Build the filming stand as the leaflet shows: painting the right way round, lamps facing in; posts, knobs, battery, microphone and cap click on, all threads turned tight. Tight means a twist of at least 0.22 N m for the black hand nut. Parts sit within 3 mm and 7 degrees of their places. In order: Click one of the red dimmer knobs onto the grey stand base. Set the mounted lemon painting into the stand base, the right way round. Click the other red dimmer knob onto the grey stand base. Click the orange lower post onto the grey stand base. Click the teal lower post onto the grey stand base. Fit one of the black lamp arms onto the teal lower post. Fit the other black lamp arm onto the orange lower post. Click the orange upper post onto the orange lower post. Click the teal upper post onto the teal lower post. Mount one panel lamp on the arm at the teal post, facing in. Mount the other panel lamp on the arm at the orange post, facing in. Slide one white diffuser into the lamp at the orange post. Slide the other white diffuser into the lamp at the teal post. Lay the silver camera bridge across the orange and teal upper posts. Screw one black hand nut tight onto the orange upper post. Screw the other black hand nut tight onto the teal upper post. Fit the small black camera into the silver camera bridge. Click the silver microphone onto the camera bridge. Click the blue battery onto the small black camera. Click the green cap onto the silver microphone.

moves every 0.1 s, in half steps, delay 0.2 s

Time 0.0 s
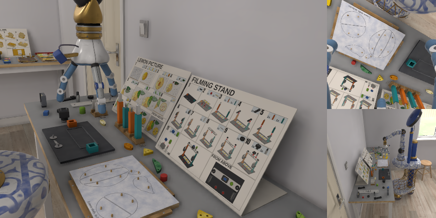C520 R457554415500600499451501587142t500418647i571541647m429541647e397466368

hold
R500494500
R500482500e500482500
R500464500e500464500
R500452500e500454500
R500448500e498456498
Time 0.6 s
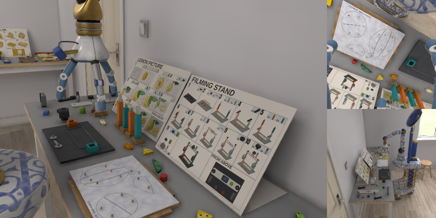C520 R457550415500600499451501587142t500418647i571541647m429541647e397462368

R500450500e498458498
R500456500e500458500
R500462500e502458502
R500472500e504458504
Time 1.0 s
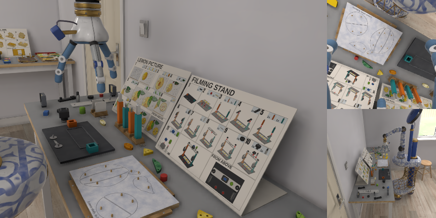C520 R457539415500600499451501587142t500418647i571541647m429541647e396453367

hold
hold
hold
hold
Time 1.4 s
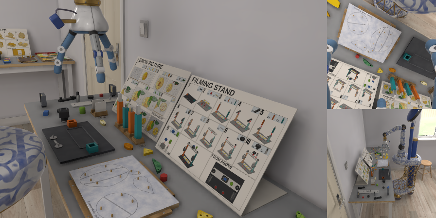C520 R457536415500600499451501587142t500418647i571541647m429541647e397448368

hold
R516518502500502500500t500503500i497498500m503499500
R537542506500506500500t500509500i493496500m507496500
R560570512500512500500t500512500i490494500m510494500
R576588514500518498500t500510500i491495500m509494500
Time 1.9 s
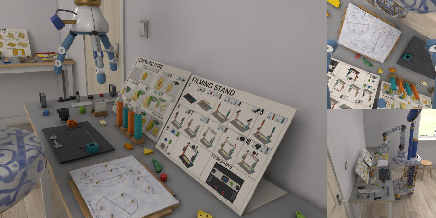C520 R459538415500600499452501588142t500420647i569540647m431540647e400448371

R586600513500522498500t500508500i491495500m509495500
R588604515500526498500t500506500i491495500m509495500
R590606514502528498500t500505500i491495500m509495500
R588604515502528496500t500505500i491495500m509495500
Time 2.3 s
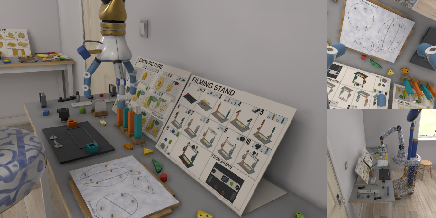C520 R475557419499600499464501593117t500433647i557533647m443533647e419452389

R588606515502528496500t500507500i491495500m509495500
R586608515502526496500t500508500i491494500m510494500
R582608513502524498500t500508500i490494500m510494500
R570604511502520498500t500508500i490494500m510494500
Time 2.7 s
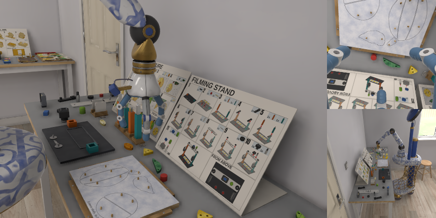C520 R493580423499600499484501599096t500440647i547527647m453527647e440466403

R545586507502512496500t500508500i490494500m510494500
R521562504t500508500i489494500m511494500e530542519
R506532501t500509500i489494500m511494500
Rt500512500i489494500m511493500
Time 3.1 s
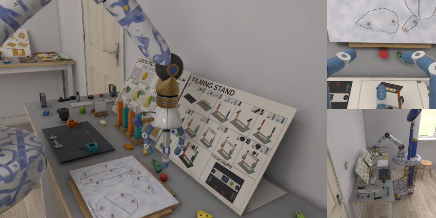C520 R505599425499600499496500600071t500450647i536520647m465520647e452480410

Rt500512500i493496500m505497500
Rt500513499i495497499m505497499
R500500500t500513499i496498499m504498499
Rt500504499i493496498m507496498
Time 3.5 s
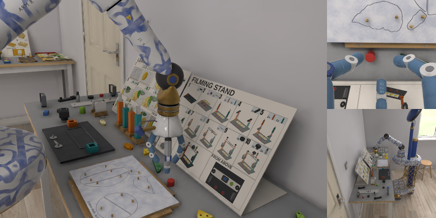C520 R506602425500600500496500600046t500464647i524514647m475514647e453481410

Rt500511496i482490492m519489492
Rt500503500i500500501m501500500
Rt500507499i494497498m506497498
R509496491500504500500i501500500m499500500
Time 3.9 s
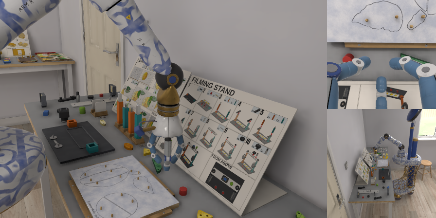C520 R506602425500600500496500600021t500475645i513508643m487508643e453481410

R521488474500512500500t500501500i501501500m498501501
R539482451500522500500t500496501i508504502m492504502
R553478434500534502500t500494502i510506503m490506503
R551494436500534502500
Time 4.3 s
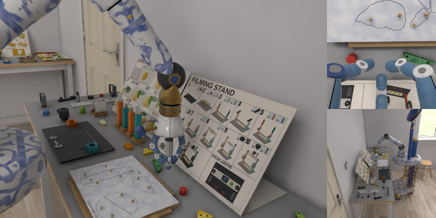C520 R509601422500600500502500600021t500478645i514508644m485508644e454481407

R536518458500522500500
R516526480
R505514493500502498500
R500504498
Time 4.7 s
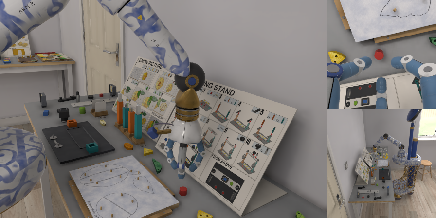C520 R518601411499600500521500598037t500473647i523513646m477513646e460485404

hold
hold
R498524500
R496546502
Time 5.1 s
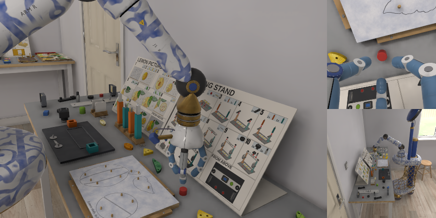C520 R519602411500600500521500598038t500473647i523514646m477513646e460485404

R498556502
R498552500
R498532500
R500510500
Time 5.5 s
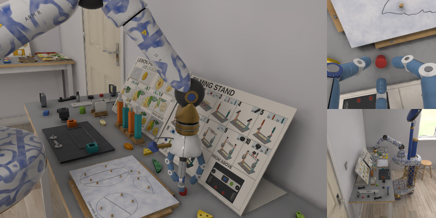C520 R518612411500600500521500598038t500473647i523514646m477513646e464491405

hold
hold
Rt500503500i498499500m502499500
Rt500509500i494496500m507496500
Rt500511500i490494500m510494500
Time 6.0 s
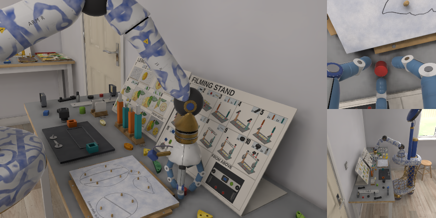C520 R518614411500600500521500598038t500473647i523514646m477513646e464492405

Rt500503499i497498499m503498499
Rt500507497i491495496m509495496
Rt500503500i498499500m503498500
Rt500503499i497498499m503498499
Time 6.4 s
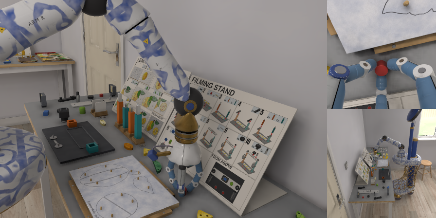C520 R518614411500600500521500598021t500482646i516509645m484509645e464492405

Rt500507497i491495496m509495496
Rt500512493i485491491m516491490
Rt500513494
R498496500t500512494
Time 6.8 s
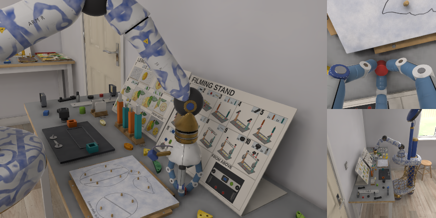C520 R518614411500600500521500598017t500484646i514508645m486509645e464492405

R494474505i486492492m514491492
R483450512e471464513
R449440534498498500500e448446524
R418446555498496500500e433438527
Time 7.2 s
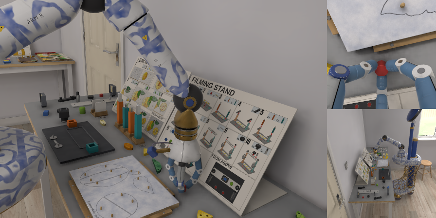C520 R516609412500600500521500598016t500484645i514508645m486509645e461488406

R393464570500494500500e427444532
R383484575500494502500
R380494578500494502500
R380496578500494502500
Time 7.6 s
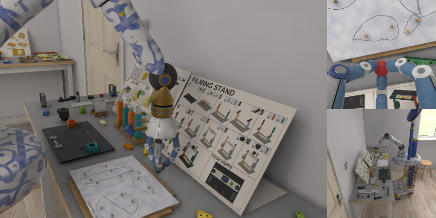C520 R496601425501600500517500598016t500484645i514508645m486508645e446476412

R378496578500494502500
R378498578500492502500
R380498578500492500500
R382498577500492500500
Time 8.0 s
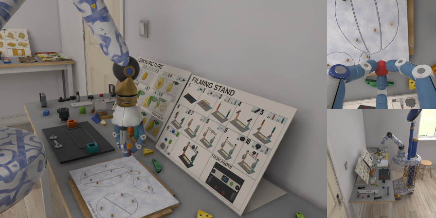C520 R469601441501600500512500599016t500484645i514508645m486508645e431471419

R380498580500492502500e420498537
R378498580500492502500
R378498578500494502500
R381498575500494502500
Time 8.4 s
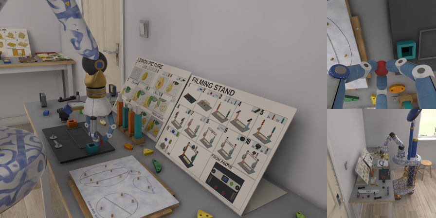C520 R444600457501600500507500600016t500484645i514508645m486508645e414470426

R380498578500494502500
R380500578500494500500
R381504575502494500500
R391512570502494502500
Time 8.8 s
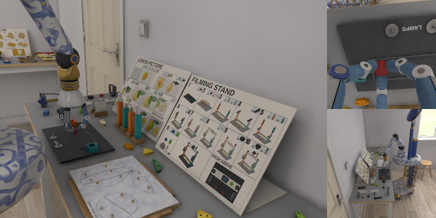C520 R418600473501600499503501600016t500484645i514508645m486508645e397472431

R423526549
R453536529
R479526512
hold
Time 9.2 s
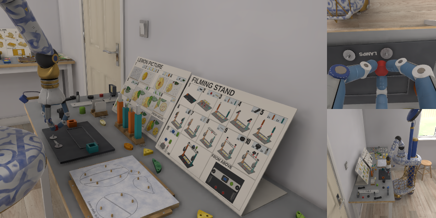C520 R400605483500600499500501600016t500484645i514508645m486508645e388479436

Ri486491492m513490492
hold
hold
hold
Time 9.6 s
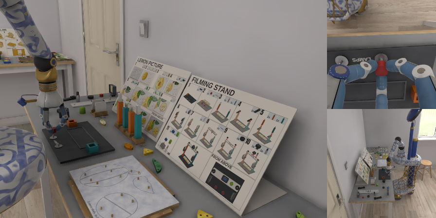C520 R400606484500600500500500600016t500484645i514508645m486508645e388479437

R500502498
R500506498
R500508498502500500500
R500510498
R498508498
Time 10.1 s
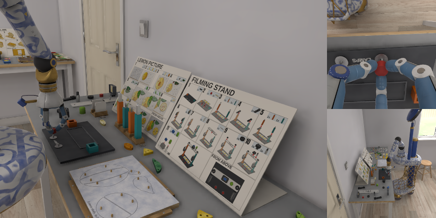C520 R400607484500600500500500600016t500484645i514508645m486508645e388480437

R498506500
R500504500
hold
R500504500
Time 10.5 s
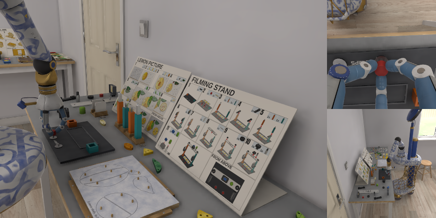C520 R399609483500600501500499600016t500484645i514508645m486508645e388481438

R500508500
R502510500
R502508500
R500510500
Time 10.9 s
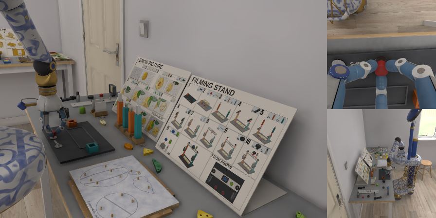C520 R399610483500600501500499600016t500484645i514508645m486508645e388482439

R500510500
R502510498e490508505
R500498500e500500500
R500498500
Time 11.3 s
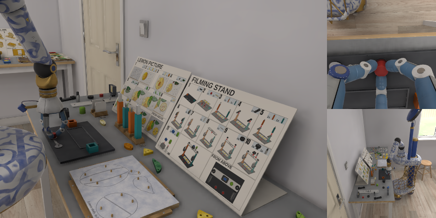C520 R399611484500600501500499600016t500484645i514508645m486508645e388483439

hold
hold
hold
hold
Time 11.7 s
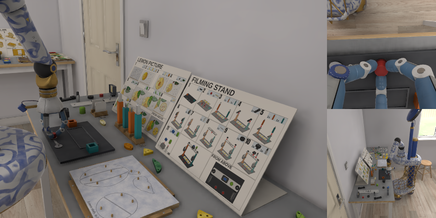C520 R399611484500600501500499600016t500484645i514508645m486508645e388482439

R500504498
R502508498
R502512498
R500514500
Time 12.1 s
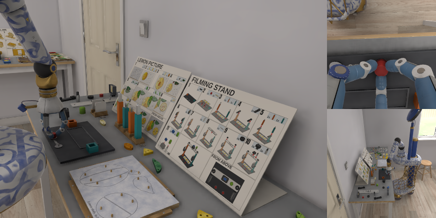C520 R399611483500600501500499600016t500484645i514508645m486508645e388482439

R500514500
R502516498
R502514498i488492494m514492493
R500514498
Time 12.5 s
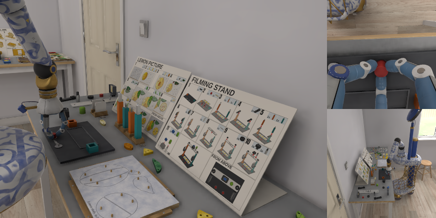C520 R399612484500600501500499600016t500484645i513508644m486507644e388483440

R500514498
Ri486492493m513492493
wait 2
R500502500t500506498i493496497m507496497
R500502498t500499500i500499500m500499500
Ri501500500m499500500
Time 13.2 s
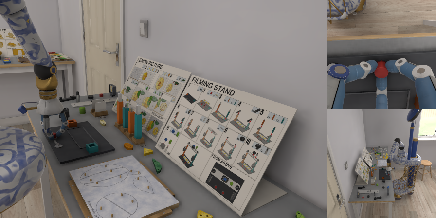C520 R399613484500600501500499600015t500484645i513508644m487508644e388483440

R500504498t500499500i501501500m499501500
Rt500498500i501501500m499501500
R500496498t500497500i502501500m498501500
R500474498t500490500i509505500m491505501
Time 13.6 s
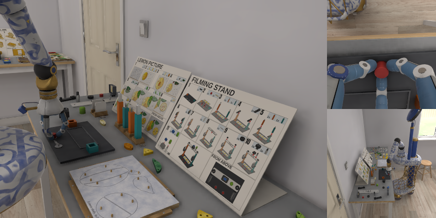C520 R399613483500600501500499600019t500482645i515509645m485509644e388483440

R507450493t500484501i515508501m484508502
R533434472500510500500t500481501i518510501m481510502
R563434447500520500500t500480501i518510501m481510501
R584454426500530500500t500481501i517510501m482510501
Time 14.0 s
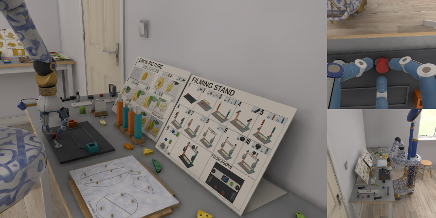C520 R401606482500600501501499600043t500470646i525515646m475515646e390476435

R597478415498538500500t500484500i515508500m486509500
R603492410498544500500
R603498410498546500500m495503500e548482477
R605498408498548500500t500498500
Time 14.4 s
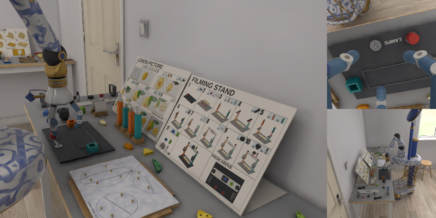C520 R419598467500600501524499597087t500448647i544526647m455526647e400467426

R603500408498552498500
R603500408498554498500
R603500408498556500500
R602500406498556500500
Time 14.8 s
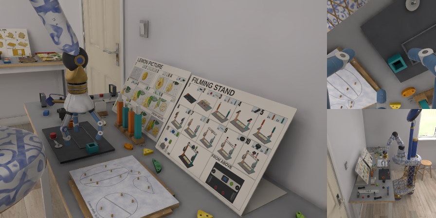C520 R441598448500600501558499582094t500445647i548527646m452528647e412465421

R603500408498556498500
R601500409500558498500e555512488
R603500408500560498500e557516488
R603500408500560498500e561522487
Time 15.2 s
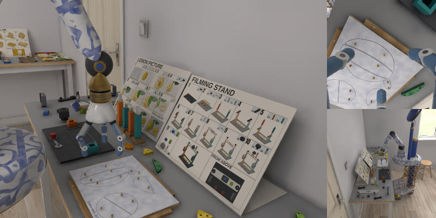C520 R463598429500600500586500551094t500445647i548527646m452528647e425466417

R601500409498558498500
R601500411498556498500
R603500410500556498500
R601500411500554498500
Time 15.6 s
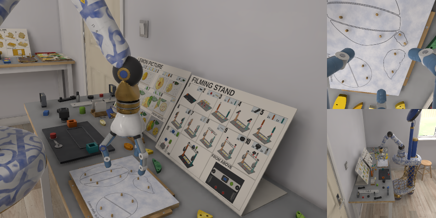C520 R485598410500600500600500510094t500445647i548527646m452528647e439472414

R599500409500552498500
R599500411500550498500
R601500411500548498500e567558473
R601500412500544498500e567562469
